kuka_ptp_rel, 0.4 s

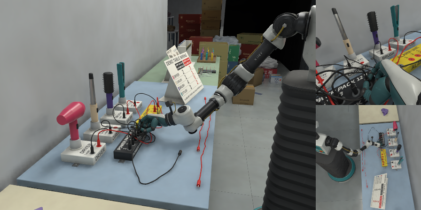R joints 2 34 54 -46 -45 166, 406 -676 842, 69 -42 -59, -41 -90 16, 0, tips 23 36 107, 18 57 109, 6 45 63, -10 44 55, -22 42 51. Torso joints 415. Base. Camera 1298 6 1379, -79 -51 -34, -55 84 0

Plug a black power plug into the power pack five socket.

PTP_REL {A1 -0.74, A2 0.57, A3 2.06, A4 1.63, A5 -1.05, A6 -1.39}
GRIP(0.7)
SET_thumb({thumb_x 2.5, thumb_y -25.7, thumb_z 17.2})
SET_index({index_x -6.0, index_y 25.8, index_z 18.8})
